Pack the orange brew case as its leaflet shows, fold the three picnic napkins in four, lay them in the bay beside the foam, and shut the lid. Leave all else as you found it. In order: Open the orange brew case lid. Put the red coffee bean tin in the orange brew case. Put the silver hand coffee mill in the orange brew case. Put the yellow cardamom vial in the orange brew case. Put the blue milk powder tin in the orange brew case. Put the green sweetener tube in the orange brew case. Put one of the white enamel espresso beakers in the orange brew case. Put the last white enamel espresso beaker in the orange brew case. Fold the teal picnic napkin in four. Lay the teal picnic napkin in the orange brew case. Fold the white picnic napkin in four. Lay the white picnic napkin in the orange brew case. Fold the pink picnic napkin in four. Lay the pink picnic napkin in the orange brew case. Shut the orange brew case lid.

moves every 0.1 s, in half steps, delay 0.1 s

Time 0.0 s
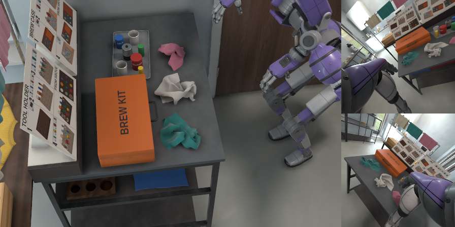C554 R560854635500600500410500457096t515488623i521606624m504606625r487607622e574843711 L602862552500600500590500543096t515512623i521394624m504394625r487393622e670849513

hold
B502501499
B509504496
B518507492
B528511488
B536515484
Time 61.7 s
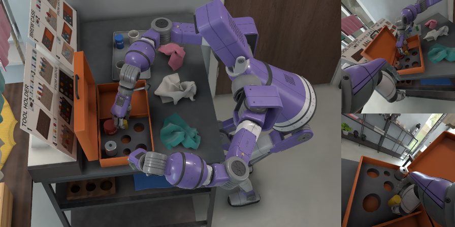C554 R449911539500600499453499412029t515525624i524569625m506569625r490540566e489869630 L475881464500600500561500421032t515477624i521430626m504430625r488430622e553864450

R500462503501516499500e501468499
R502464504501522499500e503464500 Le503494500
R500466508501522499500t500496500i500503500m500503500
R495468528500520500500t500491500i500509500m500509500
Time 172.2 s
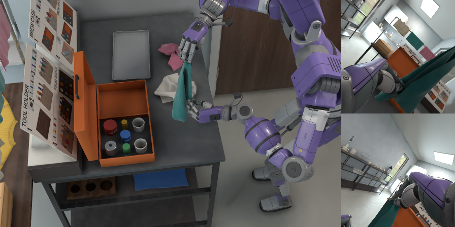C554 R516823545469582451456442431000t513540625i522549625m504550626r488547622e552836649 L519877537434517573574500567000t514457624i522452625m507452626r488453622e614875461

hold
hold
hold
hold
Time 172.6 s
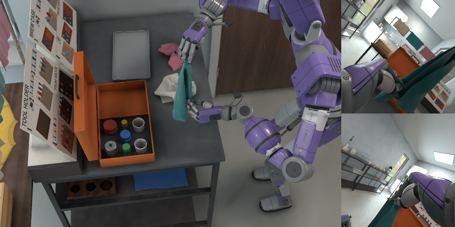C554 R516823545469582451456442431000t513540625i522549625m504550626r488547622e552836649 L519877537434517573574500567000t514457624i522452625m507452626r488453622e614875461

hold
hold
hold
hold
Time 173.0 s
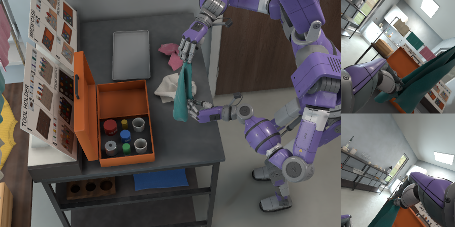C554 R516823545469582451456442431000t513540625i522549625m504550626r488547622e552836649 L519877537434517573574500567000t514457624i522452625m507452626r488453622e614875461

hold
hold
hold
hold
hold
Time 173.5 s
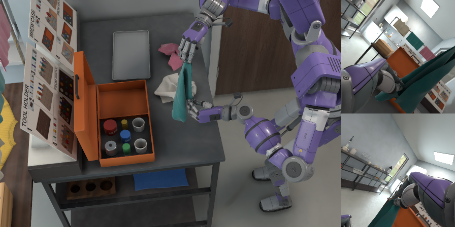C554 R516823545469582451456442431000t513540625i522549625m504550626r488547622e552836649 L519877537434517573574500567000t514457624i522452625m507452626r488453622e614875461

hold
hold
hold
hold
R500502503501500499500 L500500497499504504500
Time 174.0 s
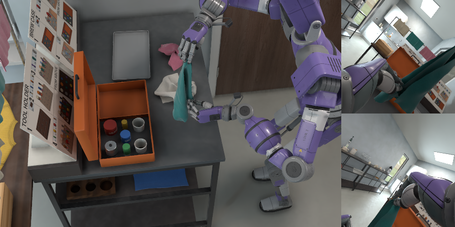C554 R516823545469582451456442431000t513540625i522549625m504550626r488547622e552836649 L519877537434517573574500567000t514457624i522452625m507452626r488453622e614875461

L501498493499510510500
R499502504501500499500 L500498489496512513500
R500504506504500498500 L500498489495514511500
R499504507 L500496489495514511500
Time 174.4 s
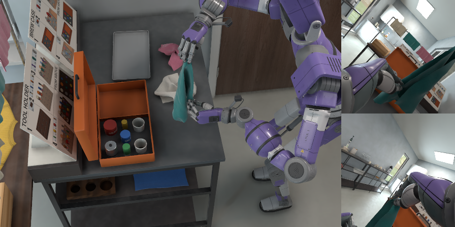C554 R516824545470582452456443430000t513540625i522549625m504550626r488547622e552835649 L519877536438514577578506562000t514457624i522452625m507452626r488453622e616873458

R499504507504500498500 L500496489495514511500
R499504507503500497500 L500498489493514510500
R499504507503498497500 L501496487492514509500
R500504508503498497500 L501496484490514507500
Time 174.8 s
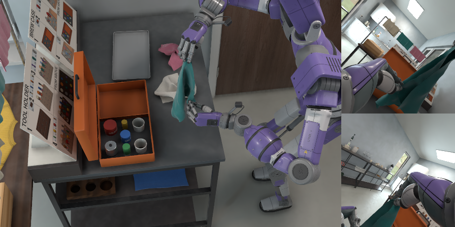C554 R516824547471584454455446429000t513540625i522549625m504550626r488547622e553835650 L519876534445513582583515554000t514457624i522451625m507452627r488453622e619871455

R500502508504500498500 L501494487489516506500
R499504510504500498500 L501496484489516503500
R499506510504500498500 L499494483489516503500
R498506511506498497500 L499492483487514505500m498512493
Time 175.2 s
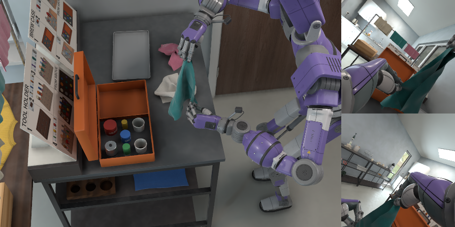C554 R516825549473586456455449427000t513540625i522549625m504550626r488547622e553834651 L520875531454518587588521543000t513457624i522451625m507450628r488453622e620866452

R499506513 L501492482487514505500
R499506513503500497500 L501490482486514503500
R499508513504500496500 L499488483484514502500
R499508513506498497500 L499488480484514502500
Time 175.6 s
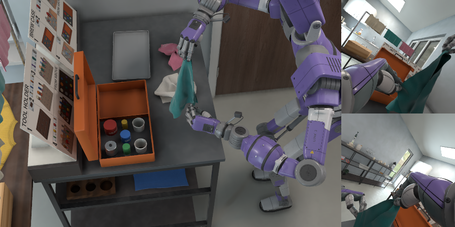C554 R516827552475587459454452425000t513540625i522549625m504550626r488547622e554834653 L520874528462526589591528531000t513456624i522451625m509448628r488453622e620861449

R499510513506498497500 L502490480483512501500
R499512513506498497500 L501486482483512501500
R498512514506500497500 L501484482483512501500
R498514514506500497500 L501484482483510498500
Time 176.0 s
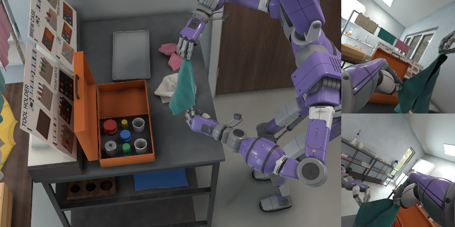C554 R515829554477590462455456423000t513540625i522549625m504550626r488547622e555834654 L521871524470536588593531519000t513456624i522451625m509448628r488453622e619853445

R499514513504498498500 L501482482483510498500
R500516511504498498500 L501482482482508499500
R500516511506500497500 L501482484480508498500
R500518511506500497500 L501478484480508498500
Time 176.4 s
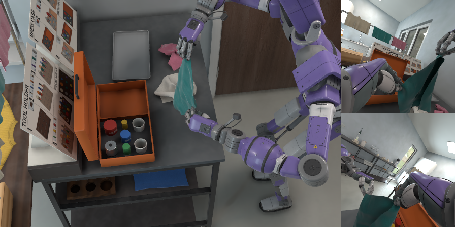C554 R515832557479591465455459421000t513540625i522549625m504550626r488547622e556834656 L521869520476547585594532509000t513456624i522451625m509448628r488453622e617841441

R498518511504498496500 L501480484481506496500
R499518510504498496500 L502480486481504496500
R500518508506498497500 L501478487481504496500
R500518508506500497500 L501478487480504498500
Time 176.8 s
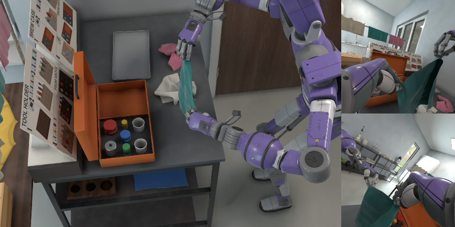C554 R515836559482593468454463419000t513540625i522549625m504550626r488547622e557835657 L522865517480558579595530501000t513457624i522451625m509448628r488453622e615828440

R499518507506500497500 L501480487480502498500e499450499
R499518504506498497500 L501480490483500498500e496452502
R500520503506498497500 L500480492483500498500e500460500
R500518503 L501482493481500496500
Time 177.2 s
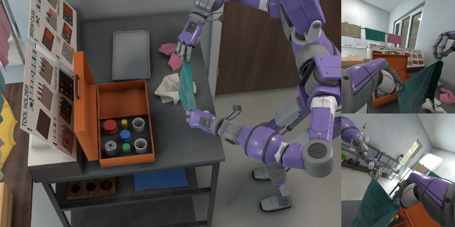C554 R515840561484594471454467417000t513540625i522549625m504550626r488547622e558836657 L522861514482568571596529497000t513457624i522451625m509448628r488453622e615819440

R502518504504500498500 L501480493481498496500
R501514501506500497500 L500480494483496498500
R501514501506498497500 L500482494483494498500
R500514500504498498500 L500484497483494498500
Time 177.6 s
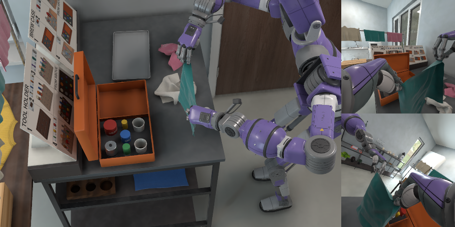C554 R515843561486596474454471416000t513540625i522549625m504550626r488547622e558836657 L522857513483577561596526495000t513457624i522451625m509448628r488453622e615815440

R500514500504500498500 L500486497484494499500
R501514499504500498500 L501484499484494499500
R501512499503498497500 L501486499486492498500
R501512499503498497500e499494499 L501488499486490498500
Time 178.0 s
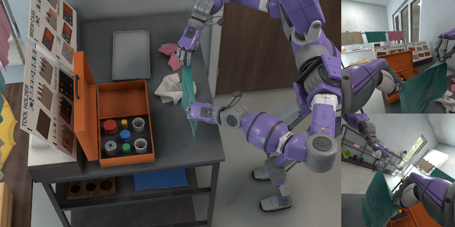C554 R516846562487596477454473415000t513540625i522549625m504550626r488547622e557837657 L522854511481583552597524497000t513457624i522451625m509448628r488453622e615814440

R500510500504500498500 L501488501486490500500
R500508500504500498500 L501490499486488500500
R501510499 L501490499489488500500
R500508500503500497500 L501490499489488500500
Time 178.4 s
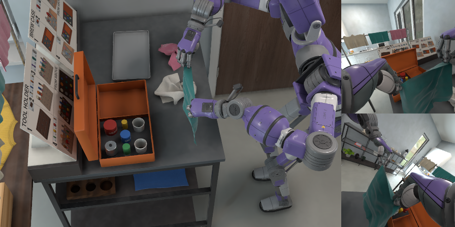C554 R516849561489597479455476414000t513540625i522549625m504550626r488547622e557836656 L522852511477588542597524502000t513457624i522451625m509448628r488453622e613812441

R500508503504500498500 L501492499489486500500
R501506501 L501492499490486502500
R500506500501498499500 L501494499492486503500e492482506
R500504500 L501496499494490500500
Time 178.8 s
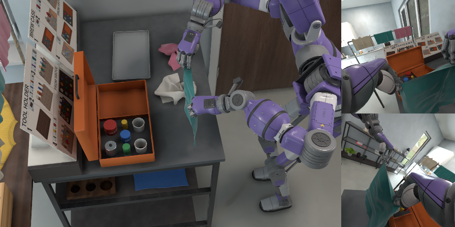C554 R516850562490598481455478414000t513540625i522549625m504550626r488547622e557837656 L523851510473590533596525510000t513457624i522451625m509448628r488453622e612809442

R499500501501500499500 L500498500497496500500
hold
R500500500
hold
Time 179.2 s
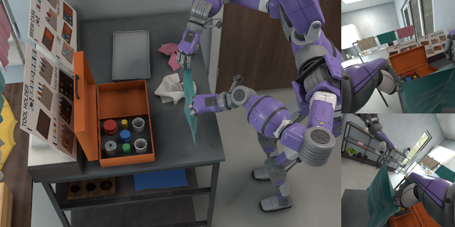C554 R516850562491598482455479413000t513540625i522549625m504550626r488547622e556837656 L523850510471591531596526512000t513457624i522451625m509448628r488453622e611808442

hold
hold
hold
hold
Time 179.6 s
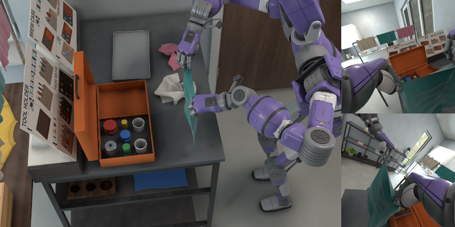C554 R516850562491598482455479413000t513540625i522549625m504550626r488547622e556837656 L523850510472591531596526512000t513457624i522451625m509448628r488453622e611808442

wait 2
R515510495503498500500 L514502497497502494500
R531520490504496498500 L531504493494504489500
R546530489504494498500 L545510490493504488500
R551534490504494498500 L549514491493504488500
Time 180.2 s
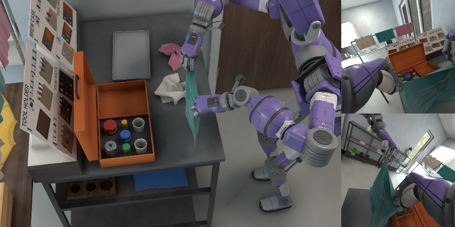C554 R521854560492598483457481412000t513540625i522549625m504550626r488547622e557838656 L528852509477593528597521509000t513457624i522451625m509448628r488453622e614809441

R551540490504494498500 L548520493491504486500e522518491
R543542489506494497500 L541524494491504486500e515518492
R531546488506494497500 L528528491491504486500
R518550487503494497500 L517532488490504488500
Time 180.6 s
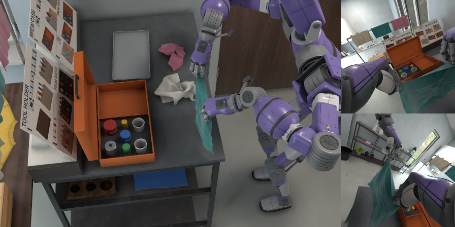C554 R531863558494599486460485409000t513540625i522549625m504550626r488547622e558841656 L537856507487596523599512506000t513456624i522451625m509448628r488453622e618812440

R501546490501496499500 L500534492494502492500
R486542495 L486538495
R470540497 L470540497
R459542494 L459542494
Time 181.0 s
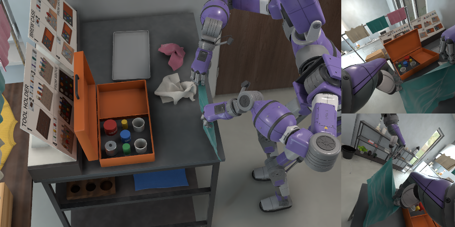C554 R528872556494599487462486409000t513540625i522549625m504550626r488547622e559846655 L535864506491597520600509504000t513456624i522451625m509448628r488453622e615813441

R449544493 L449544493
R440548493 L442546492
R435550494 L435550491e447498519
R432552494 L432550491
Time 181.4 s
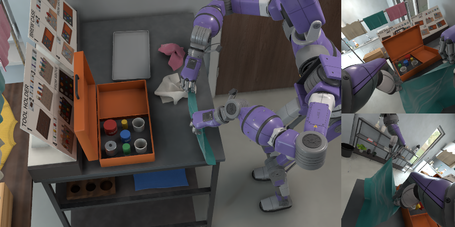C554 R517881555495599487462486409000t513540625i522549625m504550626r488547622e557850650 L523874504491597521600508504000t513456624i522451625m509448628r488453622e605813443

R430554492e486512468 L429552491
R432552491 L429552491
R430548492 L432550491
R433550492 L435548491
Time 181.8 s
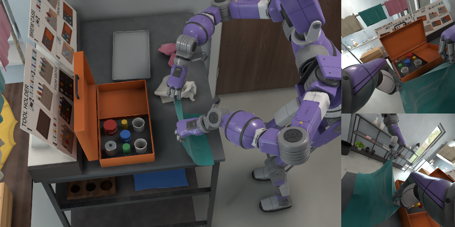C554 R503892553495599487462486409000t513541625i522549625m504550626r488547622e554853643 L509885502491597520600508504000t513456624i522451625m509448628r488453622e593816449

R438546494 L437544491
R443540493 L442538492
R449532493 L449532493e459510530
R457524496 L457524493
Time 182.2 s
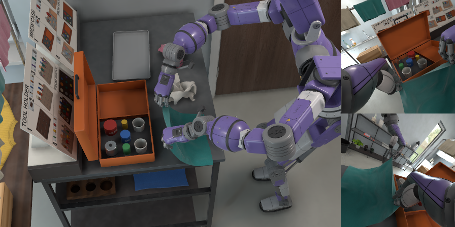C554 R491901551495599487462486409000t513541625i522549625m504550626r488547622e552855633 L497893501491597521600508504000t513456624i522451625m509448628r488453622e584819455

R467516497 L469516495
R477510498 L479510496
R490504499 L489504498
hold
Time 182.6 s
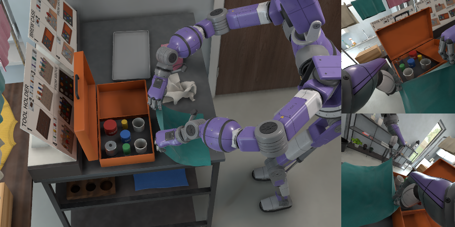C554 R486903551495599487462486409000t513541625i522549625m504550626r488547622e551856629 L492896500491597521600508504000t513456624i522451625m509448628r488453622e580820457

R500502500
hold
R500500500
hold
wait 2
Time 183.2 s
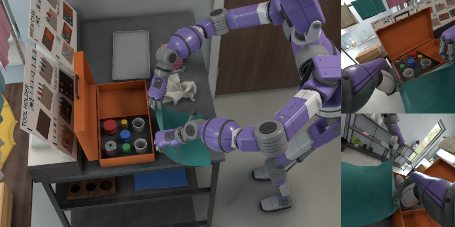C554 R486903551494599487462486409000t513541625i522550625m504550626r488547622e551856629 L492896500491597520600509505000t513456624i522451625m509448628r488453622e581820457

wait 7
R524502498503492500500 L525502499497504503500
R551504495504486498500 L552506497496508504500
R565508495507482498500 L568512495496510504500
R562512495507482498500 L565516495496510504500
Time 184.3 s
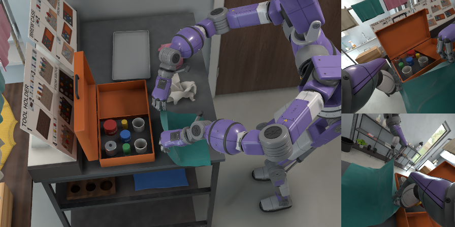C554 R494904550496599489469488406000t513541625i522549625m504551626r488547622e552857632 L501897500489598519599511500000t513456624i522451625m509447628r488453622e587822452

R559518495506484497500e509504520 L561522497496510504500
R558520494504484498500e508504518 L559528498496510504500
R555522494504484498500 L558532497496510504500
R556526495504484498500 L559536495496510504500
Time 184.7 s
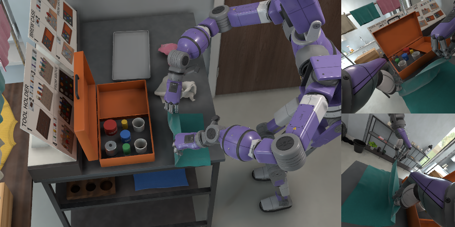C554 R506908549497600492480492402000t513541625i522549625m504551626r488547622e554858636 L513903499487598516599515493000t513456624i522451625m509447628r488453622e597827446

R554526495504484498500 L555536497499508504500
R551530495506486500500 L554540498497508503500
R548532498506486500500 L551540498497508503500e531520490
R547532500504486498500 L548542501496508504500e527520492
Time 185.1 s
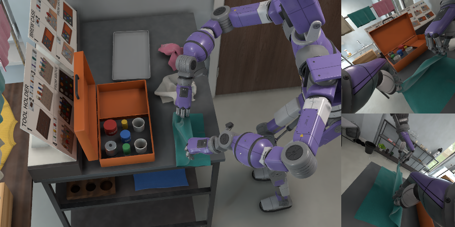C554 R517914548498600496491496401000t513541624i522549625m504551626r488547622e556861637 L524910498485598515598517486000t513456624i522451625m509447628r488453622e604832443

R544532503504488498500 L547544503497508503500
R541534503504488498500 L544546506497506503500
R537532504504488498500 L540542504499506504500
R534530505504490498500 L534540505497506503500
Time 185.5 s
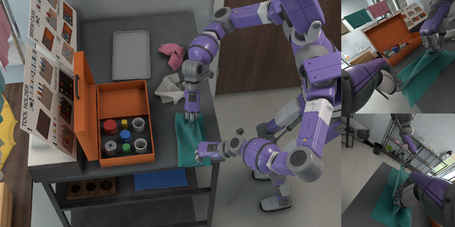C554 R526921549499600499500499400000t513541624i522549625m504551626r488547622e558864638 L533919499483598514596520482000t513456624i522451625m509447628r488453622e609837443

R530528503501492499500 L530536503497506503500
R523522502501494499500 L523530502
R514514502 L514518500
L506506500
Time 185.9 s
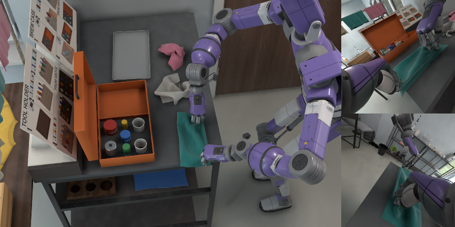C554 R531925550500600500504500400000t513541624i522549625m504551626r488547622e560866639 L538925500482597513596521479000t513456624i522451625m509447628r488453622e612841443

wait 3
Rt505528487i497482492m501490495 Lt505474488i497516493
Rt504517492i498492496m500498497r499507501 Lt504485493i499507496m496508494r499493500
Rt503496499i499510501m499512500r499516501 Lt503506499i499489501m495493497r499485500
Rt502483500i500516500m499519499r500519500 Lt502518501i499481501m497488497r499479500
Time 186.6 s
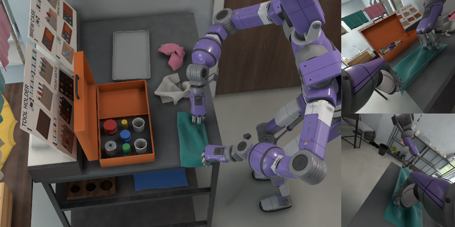C554 R531925550500600500504500400000t513541624i521552626m504554625r487553623e560866639 L538925500482597513596521479000t512456623i522450625m505445627r487447622e612841443

Rt502479500i499519500m500517499 Lt503522502i498483500m498484498r500484500
Rt501482501i500516499m500512500r501508499 Li499485499r501491500
Rt500493500i500509500m500505500r500507499 Lt500507500i499494499m499494500r501496500
Ri500503500 Lt500501500i500498500m500499500
